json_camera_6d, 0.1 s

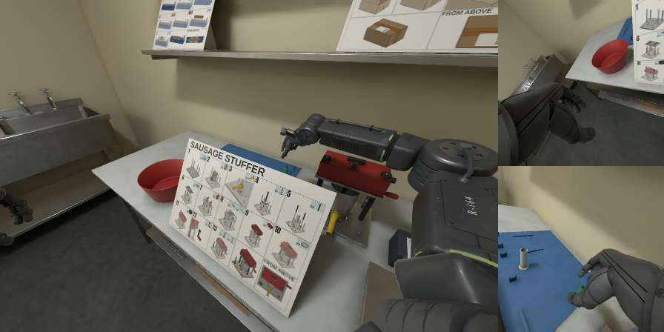R 141 -56 705, -32 70 64, 12 -64 76, 20, tips 13 17 104, 13 62 105, 5 37 63, -9 34 56, -18 33 51. L -432 114 313, 0 82 57, 43 51 -74, 36, tips 13 -15 104, 20 -64 106, 5 -64 105, -8 -34 55, -18 -33 50. Base. Head -25 35. Camera 596, 0 -82 -57
{"right": {"position": [0.141, -0.056, 0.705], "rotation": [-0.941, -0.319, -0.115, 0.124, -0.639, 0.759], "gripper": 0.020, "thumb": [0.013, 0.017, 0.104], "index": [0.013, 0.062, 0.105], "middle": [0.005, 0.037, 0.063], "ring": [-0.009, 0.034, 0.056], "little": [-0.018, 0.033, 0.051]}, "left": {"position": [-0.432, 0.114, 0.313], "rotation": [0.902, -0.246, 0.355, 0.432, 0.510, -0.744], "gripper": 0.036, "thumb": [0.013, -0.015, 0.104], "index": [0.020, -0.064, 0.106], "middle": [0.005, -0.064, 0.105], "ring": [-0.008, -0.034, 0.055], "little": [-0.018, -0.033, 0.050]}, "base": [0.000, 0.000, 0.000], "head": [-0.445, 0.605]}

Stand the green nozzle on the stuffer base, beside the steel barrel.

{"right": {"position": [0.169, -0.034, 0.767], "rotation": [-0.987, -0.161, -0.010, 0.106, -0.695, 0.711], "gripper": 0.020, "thumb": [0.013, 0.017, 0.104], "index": [0.013, 0.061, 0.105], "middle": [0.006, 0.036, 0.062], "ring": [-0.009, 0.034, 0.056], "little": [-0.018, 0.032, 0.050]}, "left": {"position": [-0.432, 0.114, 0.313], "rotation": [0.902, -0.246, 0.355, 0.432, 0.510, -0.744], "gripper": 0.037, "thumb": [0.013, -0.014, 0.104], "index": [0.020, -0.064, 0.105], "middle": [0.005, -0.064, 0.105], "ring": [-0.008, -0.034, 0.055], "little": [-0.018, -0.033, 0.050]}, "base": [0.000, 0.000, 0.000], "head": [-0.442, 0.605]}
